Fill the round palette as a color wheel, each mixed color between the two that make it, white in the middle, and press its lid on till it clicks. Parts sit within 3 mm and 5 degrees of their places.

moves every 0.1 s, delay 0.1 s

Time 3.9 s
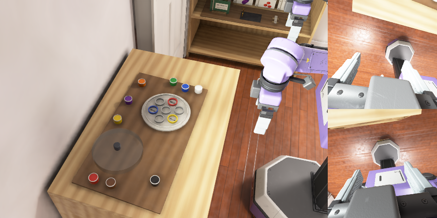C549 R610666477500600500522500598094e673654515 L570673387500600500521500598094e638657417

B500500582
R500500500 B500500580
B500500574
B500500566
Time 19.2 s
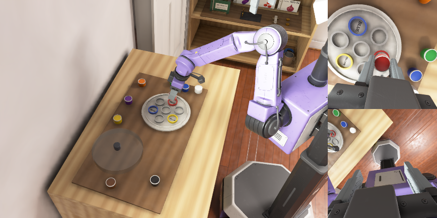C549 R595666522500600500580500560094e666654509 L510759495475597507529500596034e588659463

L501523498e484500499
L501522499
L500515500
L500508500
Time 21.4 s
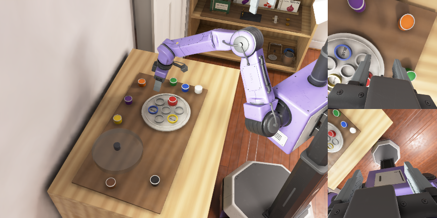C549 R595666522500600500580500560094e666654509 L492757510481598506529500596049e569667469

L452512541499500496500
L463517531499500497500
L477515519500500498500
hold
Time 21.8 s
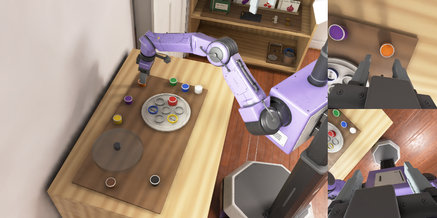C549 R595666522500600500580500560094e666654509 L477760524486599504529500596049e552683475

hold
hold
hold
hold
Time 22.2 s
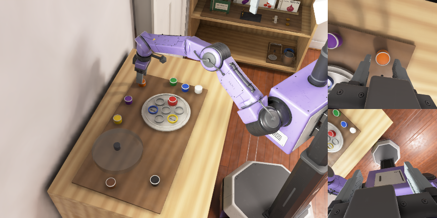C549 R595665522500600500580500560094e666654509 L474762526487599504529500596049e548688476

L500509501
L500516501
L501523501
L500522501
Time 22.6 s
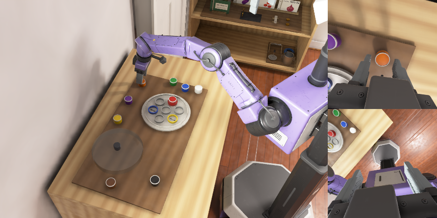C549 R595666522500600500580500560094e666654509 L474764526486599504529500596049e548688477

L500517501
hold
hold
hold
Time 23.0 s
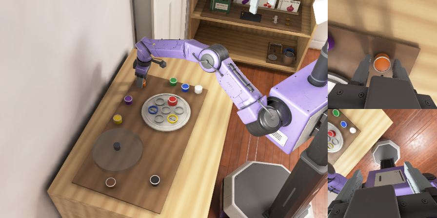C549 R595666522500600500580500560094e666654509 L474770527487599504529500596049e547691478

hold
L500500500500500500482
hold
hold
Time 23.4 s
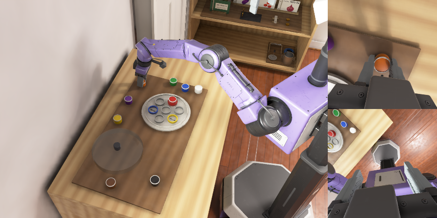C549 R595666522500600500580500560094e666654509 L474770527486599504529500596035e547691478

hold
L501492500500500500495
L501479500
L506467494
L516462484e521466491
L529467471e533453487
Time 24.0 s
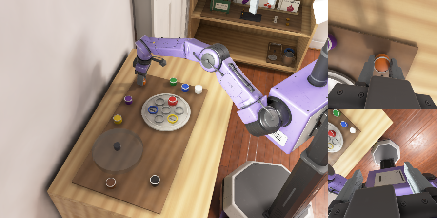C549 R595666522500600500580500560094e666654509 L474765526486599504529500596034e548689477

L541477458e543447483
L550487449
L555495443
L557498441
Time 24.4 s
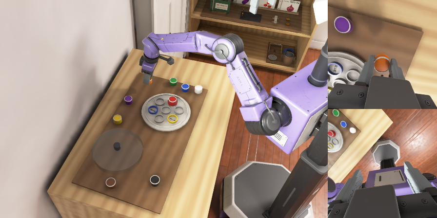C549 R595666522500600500580500560094e666654509 L484757516486599505529499596034e559674472

L557500441
L557501441
L557502442
L553504446
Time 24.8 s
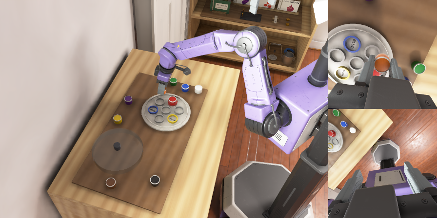C549 R595666522500600500580500560094e666654509 L501757499486599505529499596034e574661463

L545508454
L533509467e525491485
L520507480
hold
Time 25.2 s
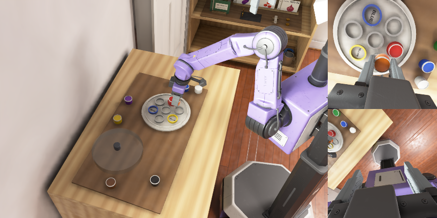C549 R595665522500600500580500560094e666654509 L515758484486599505529500596034e585655454

hold
hold
hold
L500509500
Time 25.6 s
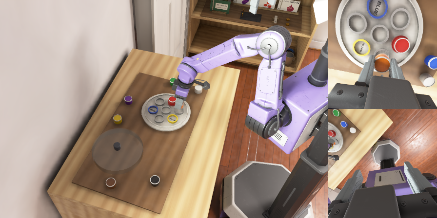C549 R595666522500600500580500560094e666654509 L518759482486599504529500596034e587654453

L500518500
L500524500
L500522500
L500515500
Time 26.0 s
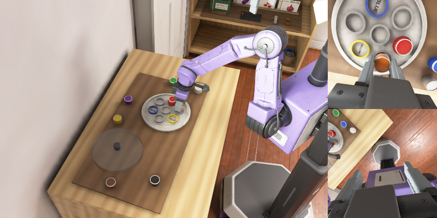C549 R595666522500600500580500560094e666654509 L518764482487599504529500596034e585655455

hold
hold
hold
hold
L500500500500500500515
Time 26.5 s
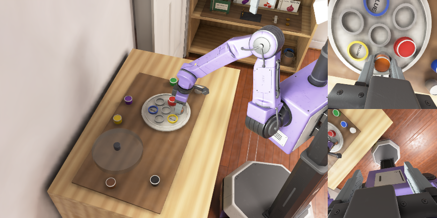C549 R595665522500600500580500560094e666654509 L518767482486599504529500596034e583656456

hold
hold
hold
L500498500
L500489500
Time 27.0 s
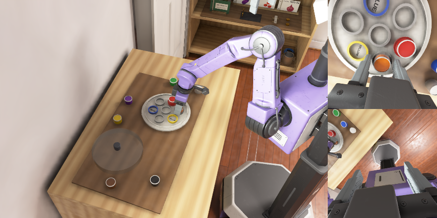C549 R595666522500600500580500560094e666654509 L518767482486599504529500596049e583656456

L498478499
L485472497499500499500
L469473494499500498500
L451482491499500497500
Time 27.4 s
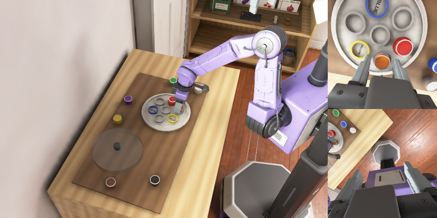C549 R595666522500600500580500560094e666654509 L517762482486599504529500596049e585655454

L438491488499500496500
L430497486499500496500
L428499485499500496500
L427500484499500497500
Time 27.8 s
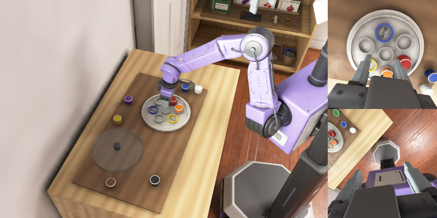C549 R595666522500600500580500560094e666654509 L501757479491600503529500596049e572657453

L427500484499500497500
L426501484498500498500
L426501486499500498500
L427503486499500498500
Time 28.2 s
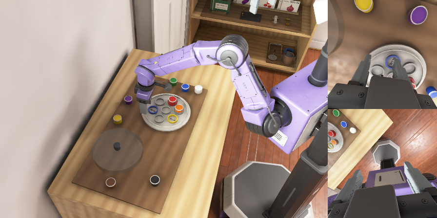C549 R595665522500600500580500560094e666654509 L479757475495600502529499596049e553665452

L430506487499500497500
L441511488499500497500
L455515490499500497500
L472514494
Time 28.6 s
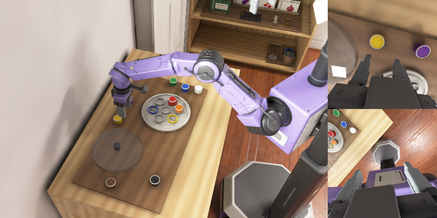C549 R595665522500600500580500560094e666654509 L457759471499600501529500596049e536679451

hold
hold
hold
hold
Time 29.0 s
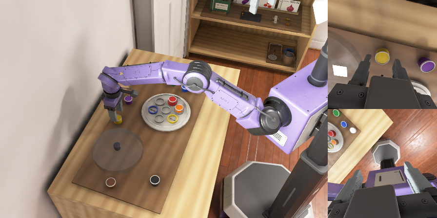C549 R595665522500600500580500560094e666654509 L450762469500600500529500596049e530688450

hold
L501508500
L501516500
L502522500
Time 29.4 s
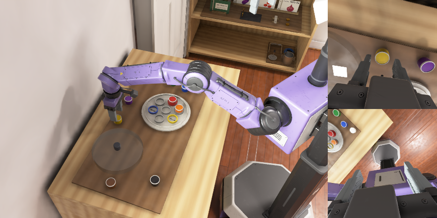C549 R595666522500600500580500560094e666654509 L450762469500600500529500596049e530688450

L501523500
L500517500
hold
L500503500
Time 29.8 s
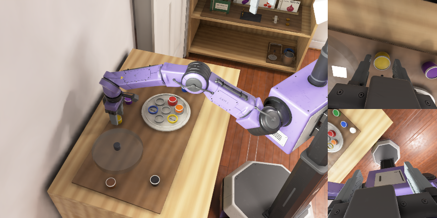C549 R595666522500600500580500560094e666654509 L450769469500600500529500596049e529690450

hold
hold
hold
L500500500500500500482
hold
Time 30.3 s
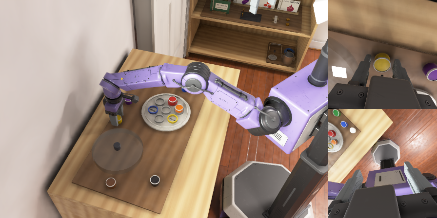C549 R595666522500600500580500560094e666654509 L450770469500600500529500596049e529690450

hold
hold
L500497500500500500495
L500486500
L503473500
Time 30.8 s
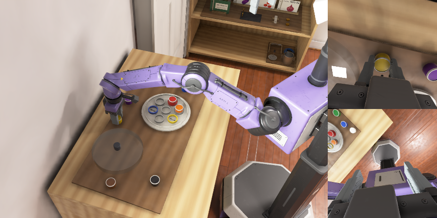C549 R595666522500600500580500560094e666654509 L450770469500600500529500596034e529690450

L514464501
L530462501e528460502
L548471501
L563481501
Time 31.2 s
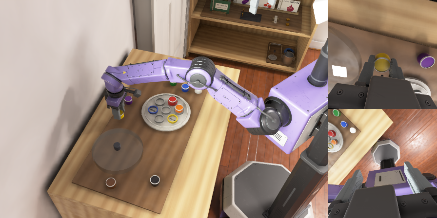C549 R595666522500600500580500560094e666654509 L455760469500600501529500596034e532684450

L573491500
L577496499
L579499499
L579500499
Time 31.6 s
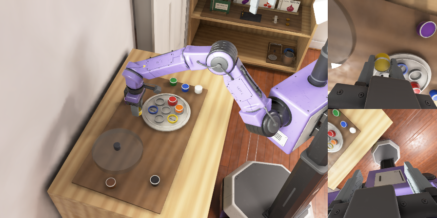C549 R595666522500600500580500560094e666654509 L476757470499600501529500596034e548668451

L579501500
L577503500
L567506500
L554509500
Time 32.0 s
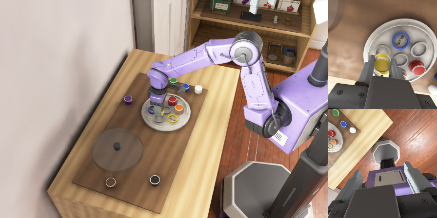C549 R595666522500600500580500560094e666654509 L499757469499600500529500596034e566658450

L535509499
L519506500
hold
hold
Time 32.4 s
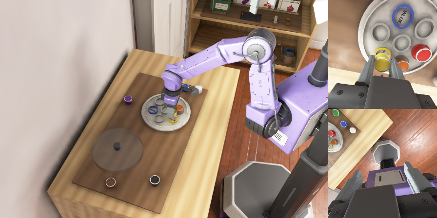C549 R595666522500600500580500560094e666654509 L510759469500600500529500596034e575655449

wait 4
L500500501
hold
hold
L501509500
L501517500
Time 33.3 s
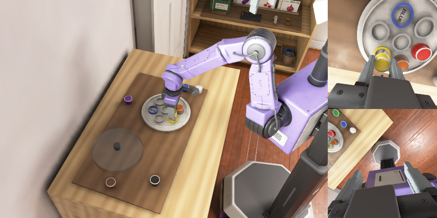C549 R595666522500600500580500560094e666654509 L510759469500600500529500596034e575655449

L501523500
L500521500
L500515500
hold
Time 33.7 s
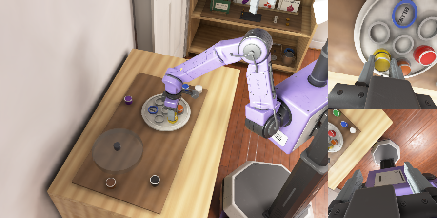C549 R595666522500600500580500560094e666654509 L510765470500600500529500596034e572656450

hold
hold
hold
L501500500500500500516
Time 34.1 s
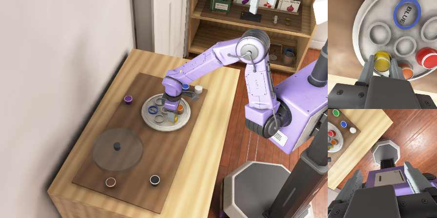C549 R595666522500600500580500560094e666654509 L510767469500600500529500596034e571656451

hold
hold
hold
L500498500
L500488500
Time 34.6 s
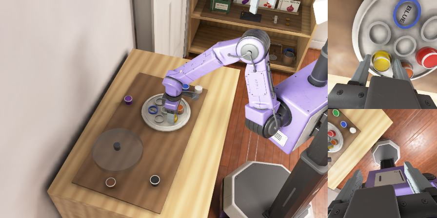C549 R595666522500600500580500560094e666654509 L511767469500600500529500596050e571656451

L500477503
L500472516
L501474533
L502482552
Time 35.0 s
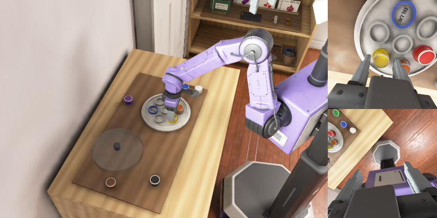C549 R595666522500600500580500560094e666654509 L511762470500600500529500596050e574655450

L502490565e504511530
L503496572
L503499574
L503500575
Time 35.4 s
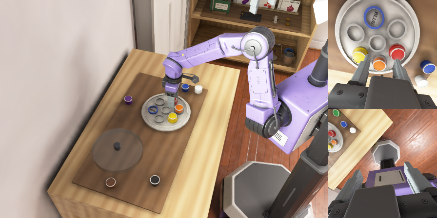C549 R595666522500600500580500560094e666654509 L511757487500600500529500596050e576658457

L503501575
L503503576
L503506573
L503511562
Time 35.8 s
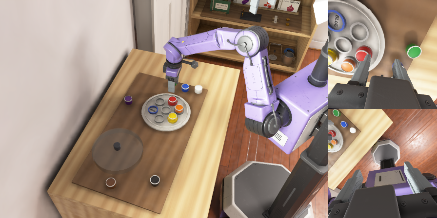C549 R595665522500600500580500560094e666654509 L512757510500600499529501596050e574664468

L502515547
L501513529
hold
hold
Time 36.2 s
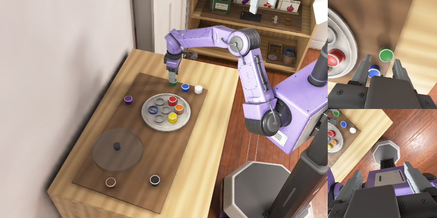C549 R595666522500600500580500560094e666654509 L513761526500600499529501596050e570672476

hold
hold
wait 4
L500500499
hold
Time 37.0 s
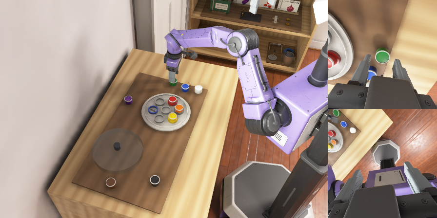C549 R595666522500600500580500560094e666654509 L513762528500600500529500596050e570672477

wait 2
L500509500
L500517501e491505501
L500523501e489507503
L499523501
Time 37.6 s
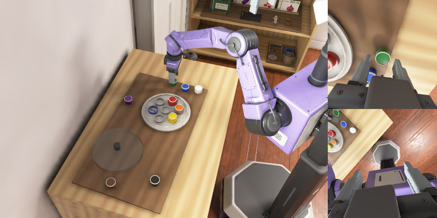C549 R595665522500600500580500560094e666654509 L513765528500600500529500596050e569673477

L499516501
L500510500
hold
hold
